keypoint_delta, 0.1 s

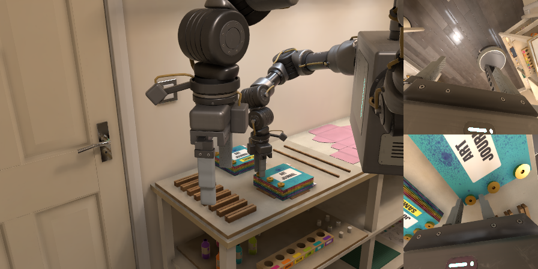R 189 662 1341, 0 100 0, 27 0 -96, 37. L 13 274 542, 0 100 0, 25 0 97, 110. Base. Camera 1521, -1 35 94, 100 4 0

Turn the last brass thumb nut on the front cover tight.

R492472504501500499501500499 L500500500 B500500500
